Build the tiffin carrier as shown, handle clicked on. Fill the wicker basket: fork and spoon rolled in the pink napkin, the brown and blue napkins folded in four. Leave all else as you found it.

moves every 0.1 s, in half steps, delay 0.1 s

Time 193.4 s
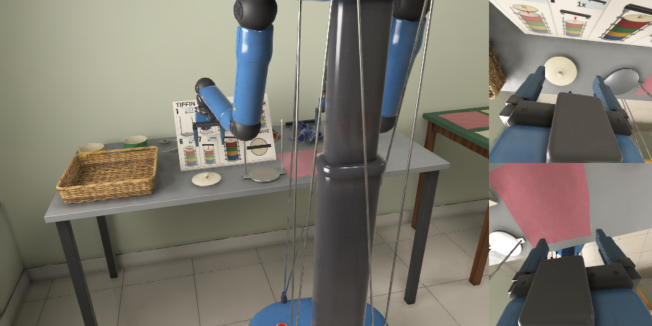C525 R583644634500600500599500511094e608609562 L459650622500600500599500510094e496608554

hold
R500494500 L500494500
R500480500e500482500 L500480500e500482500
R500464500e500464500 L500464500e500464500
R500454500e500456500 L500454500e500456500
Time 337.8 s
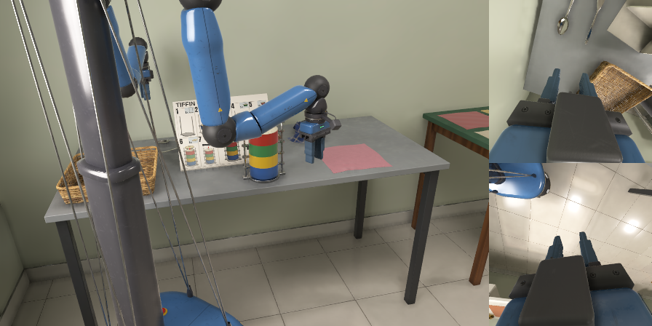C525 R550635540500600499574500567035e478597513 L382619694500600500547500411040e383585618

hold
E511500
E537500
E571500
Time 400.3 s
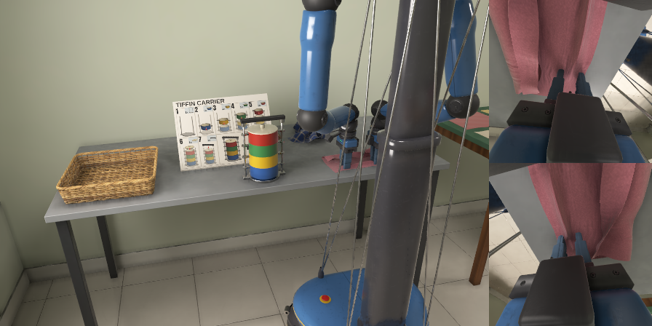C525 R632682632500600500480500598021e678602571 L598682625500600500520500402023e551605562

R499504508500500500494 L497504510500500500490
R499504508500500500495 L497504508500500500490
R499504506 L497504506
R500504504 L498504504500500502493
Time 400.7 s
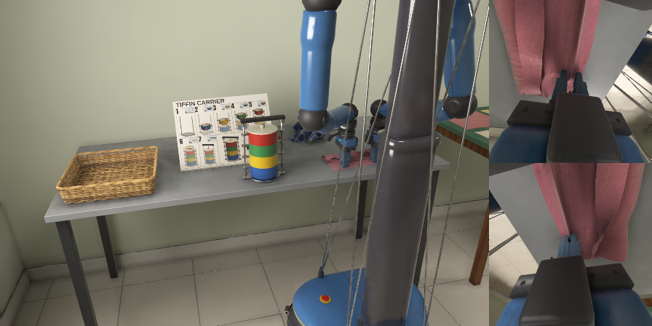C525 R631682634500600500480500598003e677602572 L597682627500600500520500402013e552605563

L498504502500500502493
R502504502 L500504502500500500500
hold
hold
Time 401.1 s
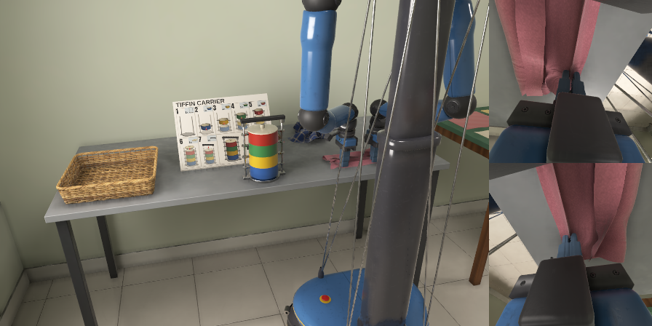C525 R631682634500600500480500598003e676603572 L597682627499600500520500402008e553606564

hold
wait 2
R500496502 L498496500
R500486502 L498488500
R502478502496500498495 L500480502496500500500
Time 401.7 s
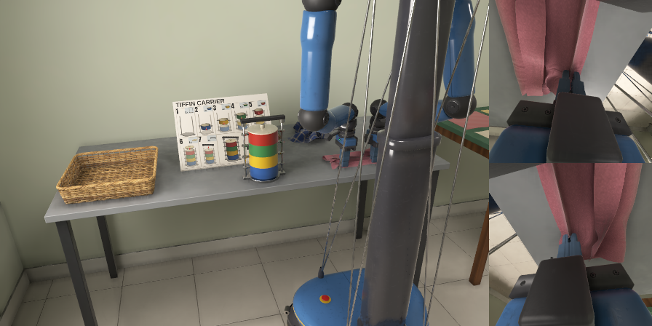C525 R631682635500600500480500598003e676603572 L597681627500600500520500402008e552606564

R502474502492500497500 L500474502492500497495
R497470508490500497500 L499470508490500497500
R497468514488500497500 L497470514488500497500
R496470520486500497500 L496470520486500497500
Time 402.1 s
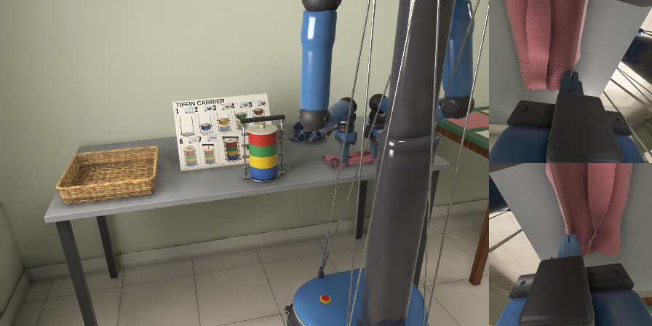C525 R631677635501600496480504598002e675603574 L597677628501600496520496402003e553606565

R496474524486500497500 L494474524486500499500
R497484516 L497484516
hold
hold
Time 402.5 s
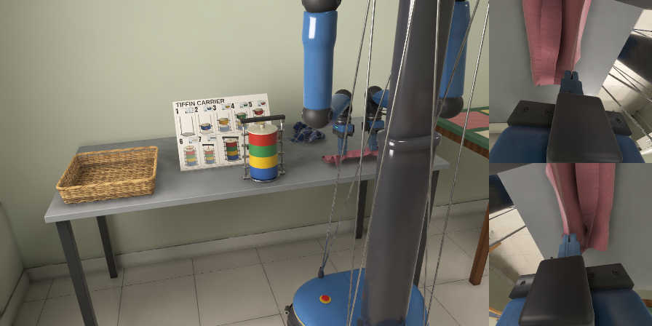C525 R630671640503599486481514597002e670605580 L596671632502599486520486403002e557606570

hold
hold
hold
L500500502
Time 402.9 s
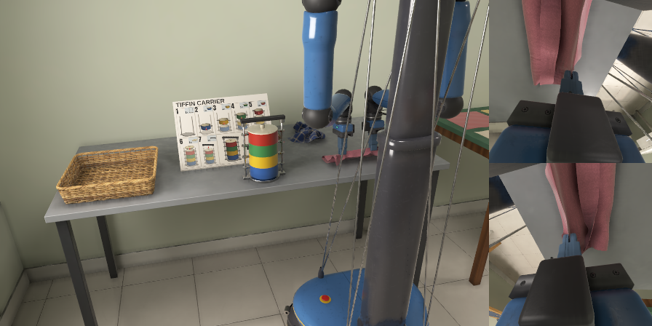C525 R630671639503599487481514597002e670605580 L596671632502599487520487403002e557606570

R500500502
R497496512496500500500 L497494514496500498500
R496490524492500499500 L493488530492500497500
R493490536490500499500 L493490539490500497500
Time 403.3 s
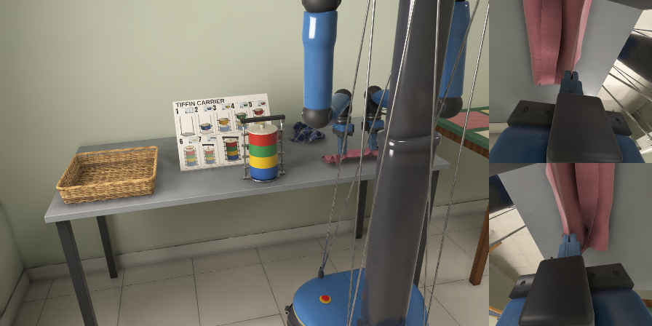C525 R630671640503599486481514597002e669605581 L596671632502599486520486403002e557606571

R492494541490500499500 L492494543490500497500
R492502543490500497500 L492502543490500499500
R490508541492500497500 L492508541492500499500
R491512539494500497500 L493512539494500499500
